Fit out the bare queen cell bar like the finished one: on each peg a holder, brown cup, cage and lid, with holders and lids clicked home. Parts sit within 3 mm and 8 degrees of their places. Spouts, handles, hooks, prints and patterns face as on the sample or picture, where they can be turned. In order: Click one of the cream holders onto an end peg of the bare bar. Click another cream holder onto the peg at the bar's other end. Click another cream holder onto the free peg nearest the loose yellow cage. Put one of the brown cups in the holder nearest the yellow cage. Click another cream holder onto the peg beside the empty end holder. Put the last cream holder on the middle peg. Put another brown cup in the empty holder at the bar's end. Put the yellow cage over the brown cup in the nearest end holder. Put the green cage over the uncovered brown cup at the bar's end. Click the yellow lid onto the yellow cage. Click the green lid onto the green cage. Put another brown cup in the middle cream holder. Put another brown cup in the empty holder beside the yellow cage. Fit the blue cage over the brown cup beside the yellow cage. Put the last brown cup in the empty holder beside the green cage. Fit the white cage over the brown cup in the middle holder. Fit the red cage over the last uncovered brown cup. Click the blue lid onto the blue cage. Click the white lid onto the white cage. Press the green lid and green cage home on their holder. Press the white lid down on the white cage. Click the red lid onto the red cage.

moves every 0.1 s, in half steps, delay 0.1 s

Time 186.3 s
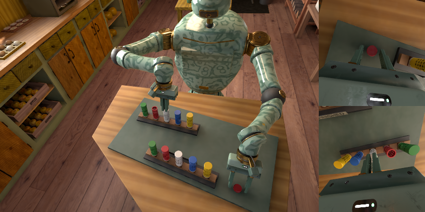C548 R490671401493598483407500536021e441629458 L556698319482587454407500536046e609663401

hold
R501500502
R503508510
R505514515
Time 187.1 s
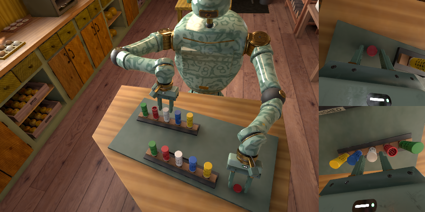C548 R491674403493598483407500536041e440631458 L556698319482587454407500536046e609663401

R501500502500500500480
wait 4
R501498502500500500492
hold
hold
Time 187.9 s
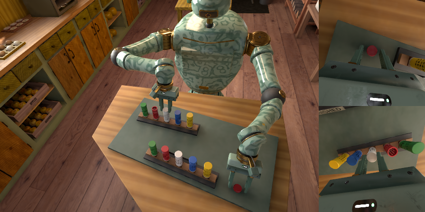C548 R491674403493598483407500536027e440631458 L556698319482587454407500536046e609663401

hold
R501496502
hold
hold
R501498502
R501500502500500500515
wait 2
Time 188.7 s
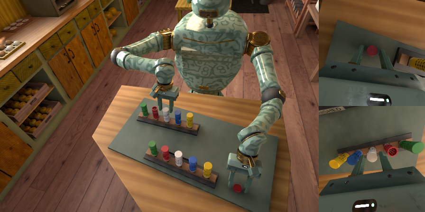C548 R491674403493598483407500536042e440631458 L556698319482587454407500536046e609663401

hold
R501496502
R499484503
R493470504
R474464510
R453466519
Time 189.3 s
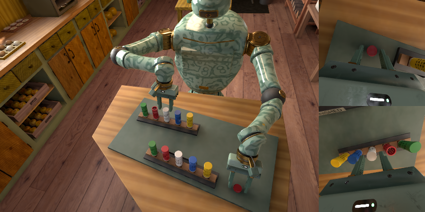C548 R491671403493598483407500536042e440629459 L556698319482587454407500536046e609663401

R431472528
R415478535
R413492537
R422504533
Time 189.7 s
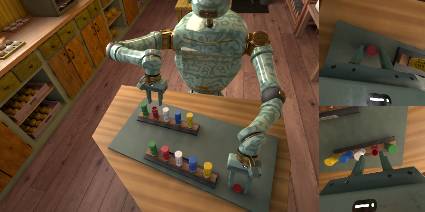C548 R474665410493598483407500536042e430628473 L556698319482587454407500536046e609663401

R443514524
R465518515
R485512507
hold
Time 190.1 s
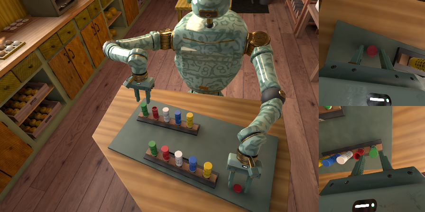C548 R464668414493598483407500536042e426632480 L556698319482587454407500536046e609663401

hold
R501508502
R501520502
R500524500
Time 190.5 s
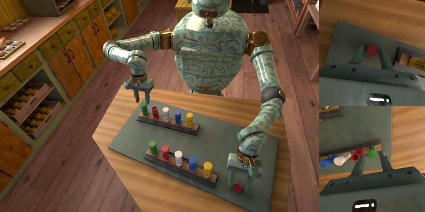C548 R464671414493598484407499536042e426633480 L556698319482587454407500536046e609663401

R500522500
R501516502
R501510502
hold
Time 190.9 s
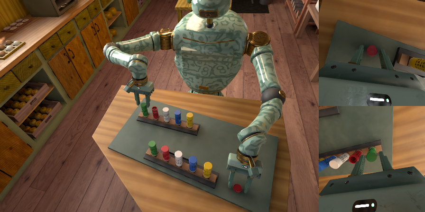C548 R463674414493598484407499536042e425635480 L556698319482587454407500536046e609663401

hold
R501498502500500500485
hold
hold
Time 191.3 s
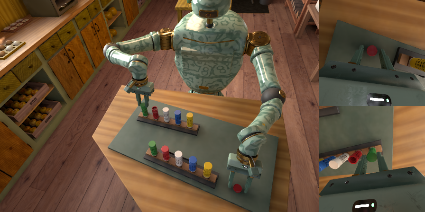C548 R463674414493598484407499536028e425635480 L556698319482587454407500536046e609663401

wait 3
R501490502
R501478502
R501468502
R500466500
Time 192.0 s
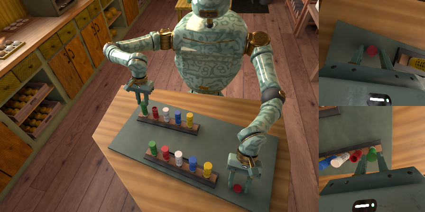C548 R463671414493598484407499536028e426633480 L556698319482587454407500536046e609663401

R500472500
R501480502
hold
hold
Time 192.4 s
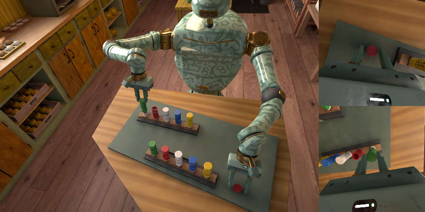C548 R463666414493598484407499536028e426630480 L556698319482587454407500536046e609663401

hold
R500506500
R500514500
R501518502
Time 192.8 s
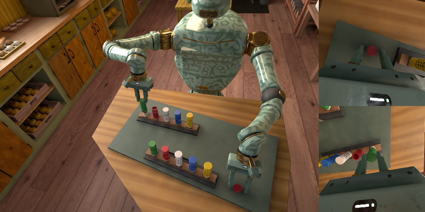C548 R463668414493598484407499536028e426631479 L556698319482587454407500536046e609663401

R501516502
R501510502
R501508502
R501508502
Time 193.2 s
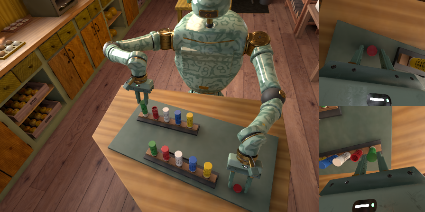C548 R464671414493598484407499536028e426633480 L556698319482587454407500536046e609663401

R500508500
hold
hold
hold
R501508502
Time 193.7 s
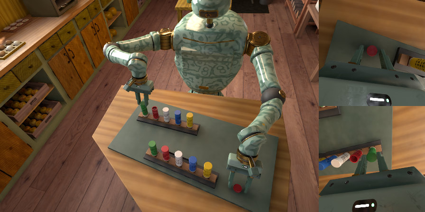C548 R463672414493598484407499536028e425634480 L556698319482587454407500536046e609663401

R501518502500500500511
R501514502
hold
L501498502
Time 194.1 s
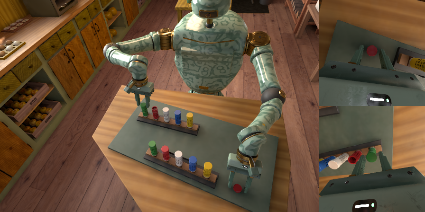C548 R464675414493598484407499536039e425635480 L556698319482587454407500536046e609663401

R501500502498500501500
R500510500487500506500
R500520500478500509500
R501526502472500511500
R501524502470500511500
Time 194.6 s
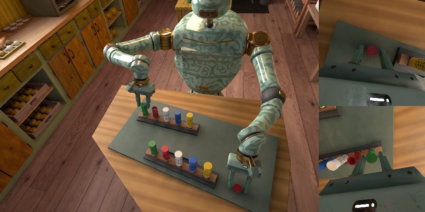C548 R464677414490596476407499536039e424638482 L556698319482587454407500536046e609663401

R501524502470500511500
R503522503472500511500
R503514503483500505500
R501504502
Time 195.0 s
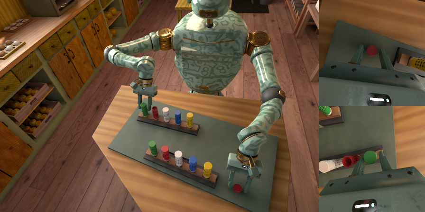C548 R464683414481587454407499536039e422644488 L556698319482587454407500536046e609663401

R500498500498500501500
hold
R501500502
R501500502500500500486
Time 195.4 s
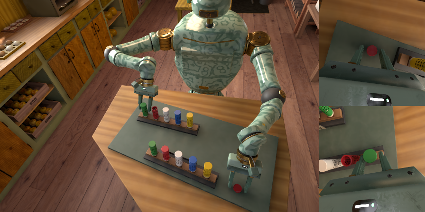C548 R464683414481586453407499536039e422644489 L556698319482587454407500536046e609663401

hold
hold
hold
R500496500
R500486500
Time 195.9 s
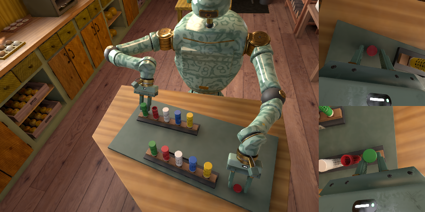C548 R464683414481586453407499536027e422644489 L556698319482587454407500536046e609663401

R500476500
R501468502
R501464502
R500470500
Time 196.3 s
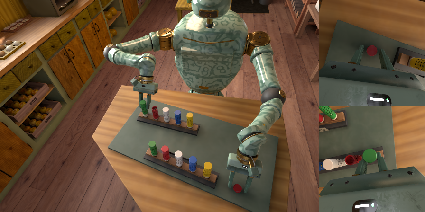C548 R464677414481586453407499536027e422641488 L556698319482587454407500536046e609663401

R500482500
R500490500
hold
R501498502
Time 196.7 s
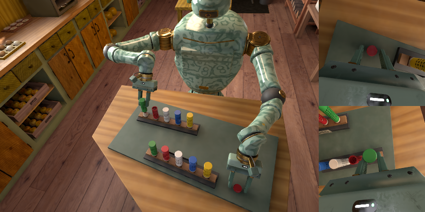C548 R464674414481586453407499536027e422640488 L556698319482587454407500536046e609663401

hold
R501502502
R501510502
R501518502
R500520500
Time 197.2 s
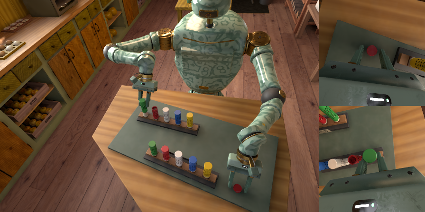C548 R464676414481586453407499536027e422641488 L556698319482587454407500536046e609663401

R500518500
R501514502
R501510502
R501508502
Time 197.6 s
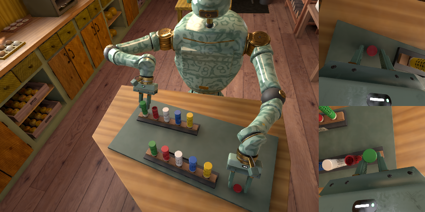C548 R464680414481586453407499536027e422643488 L556698319482587454407500536046e609663401

R501506502
R501504502
hold
hold
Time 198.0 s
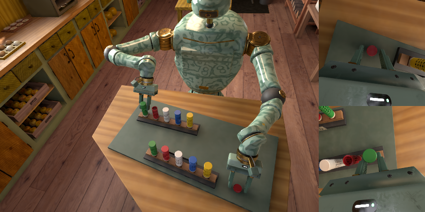C548 R464681414481586453407499536027e422644489 L556698319482587454407500536046e609663401

hold
R500508500e499496503
R500516500500500500512
R501512502
hold
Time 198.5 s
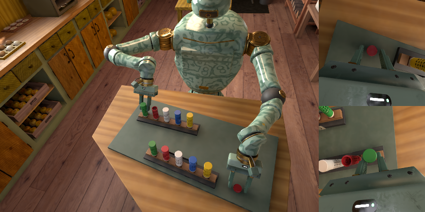C548 R464683414481586453407499536039e422644489 L556698319482587454407500536046e609663401

hold
R500494500502500499500
R500480500511500496500
R500464500522500491500
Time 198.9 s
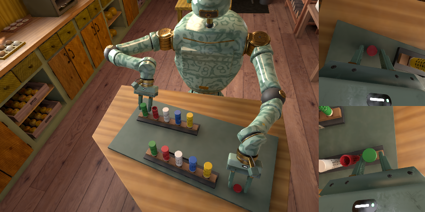C548 R464683414481586453407499536039e422644489 L556698319482587454407500536046e609663401

R500452500530500489500
R500446500532500488500
R498454494532500488500
R496464487526500490500
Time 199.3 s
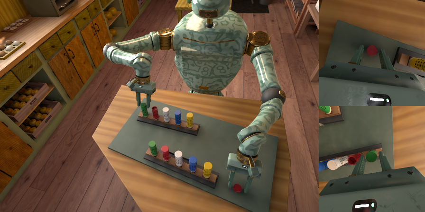C548 R463673414489596474407499536039e425634481 L556698319482587454407500536046e609663401

R497480490515500493500
hold
hold
R500500500500500500467
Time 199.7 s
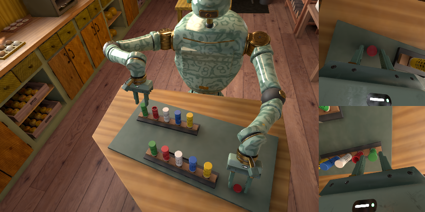C548 R463670412493598484407500536039e426632479 L556698319482587454407500536046e609663401

hold
hold
hold
hold
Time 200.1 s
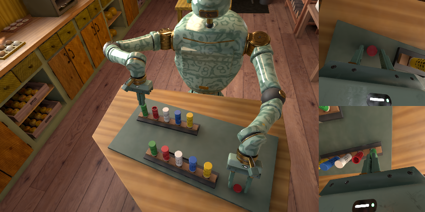C548 R463670412493598484407500536003e426632478 L556698319482587454407500536046e609663401

R501506502
R501512502
R501518502
R500520500
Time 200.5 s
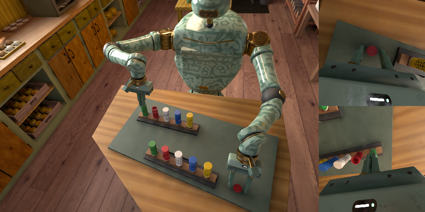C548 R463672412493598484407500536003e426634479 L556698319482587454407500536046e609663401

R500522500
R500526500
R500530500
R498528501
R498518501
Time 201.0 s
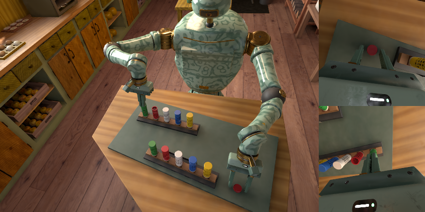C548 R463672412493598483407500536003e426634479 L556698319482587454407500536046e609663401

R498506501
R500504500
hold
hold
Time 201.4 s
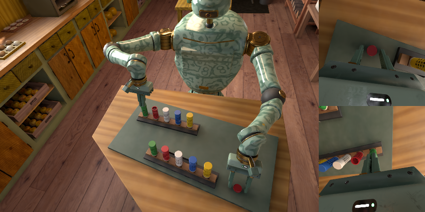C548 R463672412493598484407500536003e426634478 L556698319482587454407500536046e609663401

hold
R501498502
R501492502500500500538
hold
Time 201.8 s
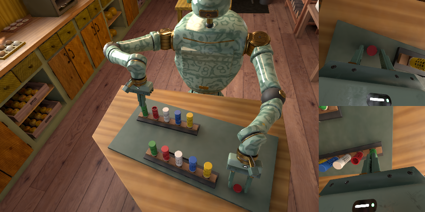C548 R463672412493598484407500536006e426633479 L556698319482587454407500536046e609663401

hold
hold
R501500502
R503506510
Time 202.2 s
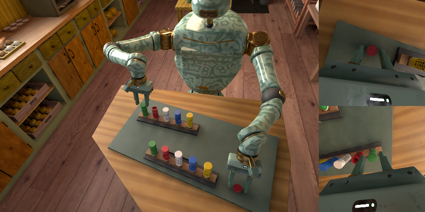C548 R463671412493598484407500536041e426633479 L556698319482587454407500536046e609663401

R505514515
R504516511
R502512506
R501506502
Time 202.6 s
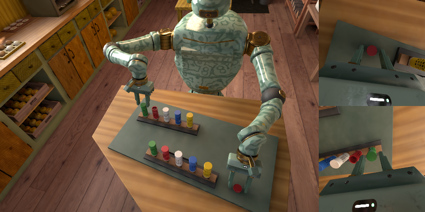C548 R464674414493598484407500536041e425634480 L556698319482587454407500536046e609663401

R501502502
hold
R501500502500500500485
hold
hold
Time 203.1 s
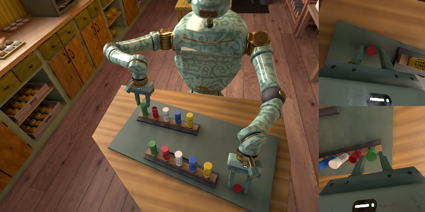C548 R464675414493598484407500536032e425635480 L556698319482587454407500536046e609663401

hold
hold
R500498500500500500497
R500498500500500500497
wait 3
R501496502
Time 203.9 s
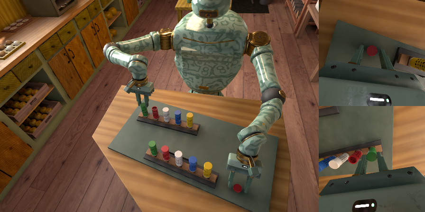C548 R463674414493598484407500536028e425635480 L556698319482587454407500536046e609663401

hold
hold
hold
R500502500
R500504500500500500515
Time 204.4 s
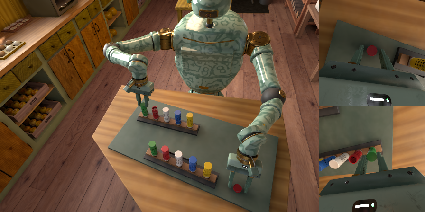C548 R463674414493598484407500536028e425635480 L556698319482587454407500536046e609663401

hold
hold
hold
R503496501
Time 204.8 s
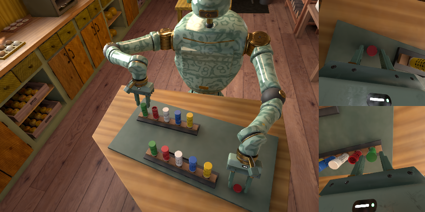C548 R463675414493598484407500536043e425635480 L556698319482587454407500536046e609663401

R504482501
R508468500
R525464492
R545466484
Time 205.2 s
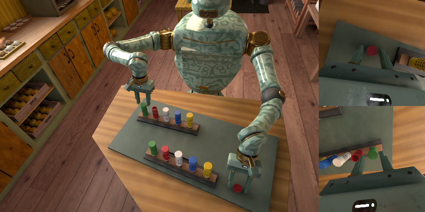C548 R466670413493598484407500536043e427632478 L556698319482587454407500536046e609663401

R571472474
R588480466
R588492466
R579502471
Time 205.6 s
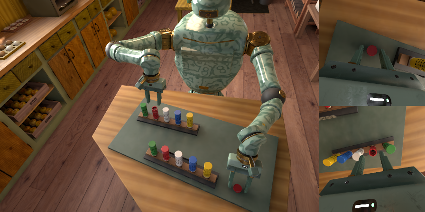C548 R480665407493598484407499536043e433627468 L556698319482587454407500536046e609663401

R557512480
R534518489
R515514495
hold
